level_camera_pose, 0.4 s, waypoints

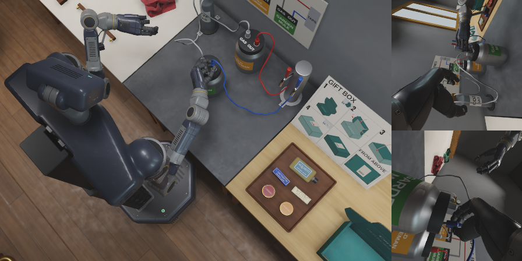R -46 1320 663, 66 26 71, -68 -19 70, 9, tips 8 33 124, 24 56 126, 4 58 127, -10 43 56, -22 42 51. L -300 1264 819, 54 70 47, -81 30 50, 63, tips 15 -8 124, 24 -85 126, 6 -86 125, -10 -40 66, -21 -39 59. Base. Camera 1556, -8 96 28, 100 8 0
R488830416566526571432481570009t500500500i500500500m500500500r500500500l500500500 L425816455554570547419530550063t500500500i500500500m500500500r500500500l500500500 B500500500

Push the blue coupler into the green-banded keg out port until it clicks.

R490838415562528573435467568000t510528489i497486494m501480491 L425816455554570547418529550062t501500500
